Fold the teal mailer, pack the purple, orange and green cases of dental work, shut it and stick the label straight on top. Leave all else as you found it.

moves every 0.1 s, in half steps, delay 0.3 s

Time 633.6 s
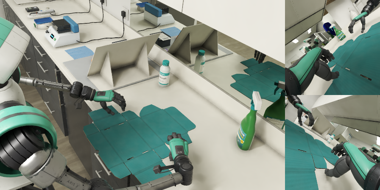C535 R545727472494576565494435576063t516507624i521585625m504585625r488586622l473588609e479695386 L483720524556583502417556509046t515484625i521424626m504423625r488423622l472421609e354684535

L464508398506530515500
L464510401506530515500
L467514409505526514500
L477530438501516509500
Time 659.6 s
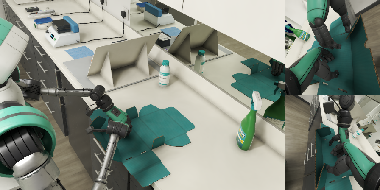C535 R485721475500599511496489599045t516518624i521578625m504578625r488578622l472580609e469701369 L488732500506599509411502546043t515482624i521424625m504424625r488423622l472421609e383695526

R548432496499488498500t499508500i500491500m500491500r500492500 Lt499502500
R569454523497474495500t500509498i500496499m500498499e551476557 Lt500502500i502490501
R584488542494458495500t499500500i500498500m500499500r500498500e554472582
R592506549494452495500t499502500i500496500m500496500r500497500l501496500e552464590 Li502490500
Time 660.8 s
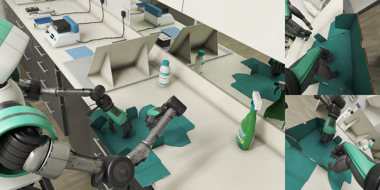C535 R527710482504600504437499578017t515533623i521563624m504566625r488567622l472569609e492676401 L488732500506599509411501546044t515483625i521424625m504424625r488423622l472421609e383695526

Rt499489503i500505501
Rt500496501
hold
hold
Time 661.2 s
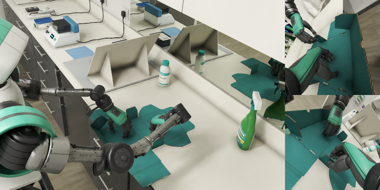C535 R531722484505600504432500574018t515532623i521564625m504565625r488567622l472568609e491674408 L488732500506599509411501546044t515483624i521424625m504424625r488423622l472421609e383695526

R514504500t500503500i500498500m500498500r500497500l500497500 Lt501502500
R523508499t500505500i500496500m500495500r500495500l500494500
R517506500t500505500i500495500r500495500 Li501490501
Rt500505500i500495500m500495500r500495500l500494500
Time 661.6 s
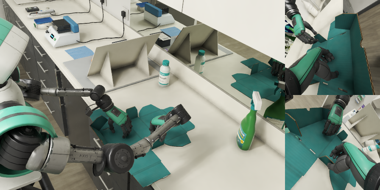C535 R532722484506600504433501574023t515528624i521566625m504566625r488567622l472568609e491674408 L488732500506599509411501546044t515483624i521424625m504424625r488423622l472421609e383695526

Rt500504500i500495500m500495500r500495500l500494500 Li501490502
Rt500504500i500495500m500495500r500495500l501494500 Lt501501501
Rt500504500i500495500m500495500r500495500l501494500
R503500501501500497500t500505500i500495500m500495500r500495500l500495500 Lt500499500
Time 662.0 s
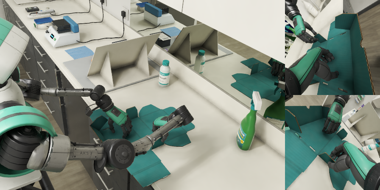C535 R534723484506600504433501574013t515533624i521561625m504561625r488561622l472562609e491672410 L488732500507599509411502546044t515483624i521424625m504424625r488423622l472421609e383695526

R494494495507500488500t500505500i500495500m500495500r500495500
R485488489511500478500t500501500i500497500m500499500r500495500l500497500
R479488483515500473500t501513495i499493497m500498499r500496500 Lt500499500
R476488483518500473500t503526487i499486493m500495496 Li501489500
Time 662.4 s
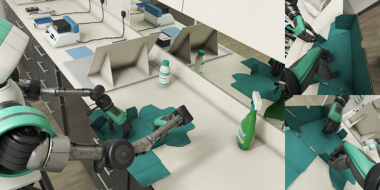C535 R534723484507600505433501574003t515537625i521555626m504555625r488555622l472555610e491672410 L488732500507599509411502546044t515484625i521424626m504424625r488423622l472421609e383695526

R476492483518498473500t505534481i499482490m500493495 Lt500499500
R476494483518498473500t505531484i499481491m501493496
R473498482516500474500i499479490m501491496r501495497l500498500
R470502482516500477500t505529485r501494497
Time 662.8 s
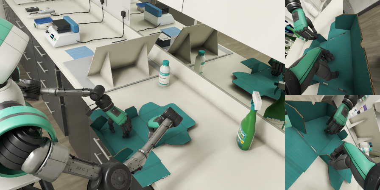C535 R530720482526595515434506574000t515540624i521555626m504553625r488550622l472552610e489684393 L488732500507599508411502546044t515483624i521424626m504424625r488423622l472421609e383695526

R470504482512498482500
R473506482507498488500t504530484r500498499 Li500488501
R474510484
R475514485500500500500
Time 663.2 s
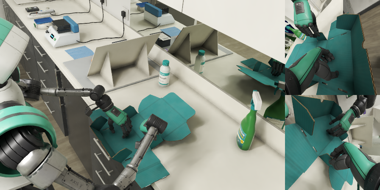C535 R525719478544585527435509575000t516542623i522555625m504552624r488548621l472550610e484690378 L488732499507599508411503546043t515483624i522425625m504424625r488423622l472421609e383695526

R477518484
R477520484 Li499488501
R478526486i497479490m501494497r501500500 Lt500499500
R482530488
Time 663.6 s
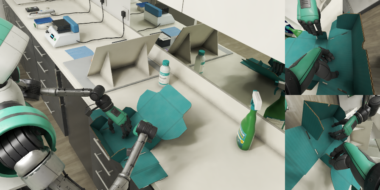C535 R520719475550581531435511576000t516541624i522554626m504551624r488547620l472550610e480692370 L488732499506599508412502547044t515483624i522424625m504424625r488423622l472421609e383695526

R490526492
Li499489500
hold
hold
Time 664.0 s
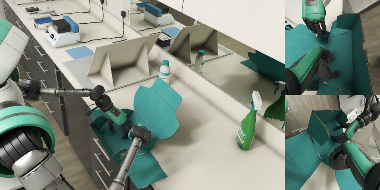C535 R515721472550580532435510576000t515541623i521554626m505551624r488549621l472550610e478693366 L487732499507599508412502547044t515482624i521423626m504424625r488423622l472421609e383695526

R506518501 Lt501500500i499490501
R504522502
R503524501 Li499491501
R506526501
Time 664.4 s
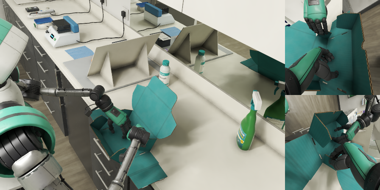C535 R514722472550581532435510576000t516541623i521554626m505552624r488549621l472550610e477693365 L487732499506599509412502547044t514482624i521422625m504424625r488423622l472421609e383695526

R508526502 Li500492501
R508526502 Lt502501501
R510526500
R511528502t504531484i498480491m500493497r500498499
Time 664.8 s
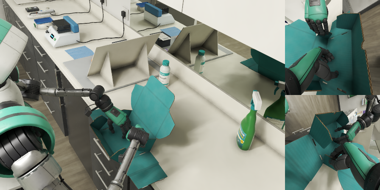C535 R514723472550581532435510576000t516542623i521555626m505552624r488549621l472550610e477694365 L487732499507599508412502547044t514482624i520422625m504424625r488423622l472421609e383695526

Lt502501500i500493500
hold
Lt502502500i500494500
hold
